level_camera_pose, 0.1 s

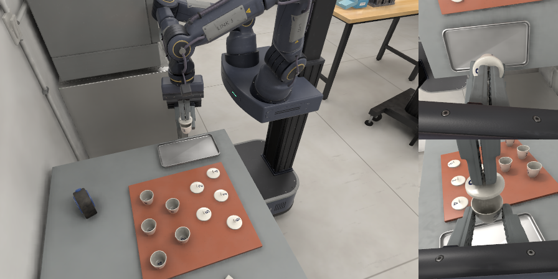R -75 569 660, 9 44 -89, -99 0 -10, 34. L -74 514 643, 0 100 0, -99 0 -11, 2. Camera 684, 0 69 72, 100 0 0
R481642415509544411401500490034 L482628411500600500401500489002

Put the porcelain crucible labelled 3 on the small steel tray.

R481642415510543410401500489030 L481631412500600500401500489000
